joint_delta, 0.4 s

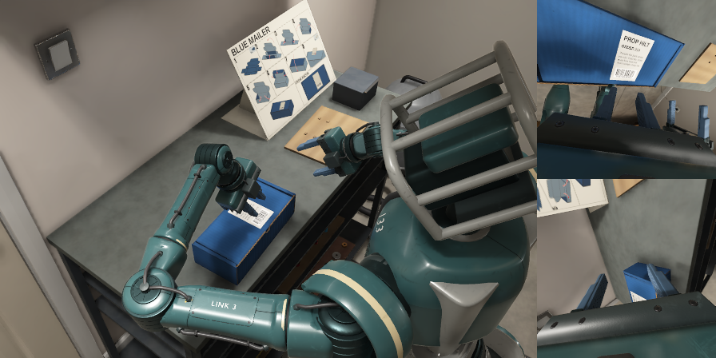R joints 50 48 -52 138 33 -86 146, 454 -134 149, 74 21 -64, -62 -17 -77, 70. L joints 83 39 -76 102 104 -79 80, 437 66 144, -10 -45 -89, 34 -85 39, 34. Torso joints 288. Base. Camera -133 565 979, 52 -49 -70, -68 -73 1

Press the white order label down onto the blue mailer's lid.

L499585530521537460445529 B500500500
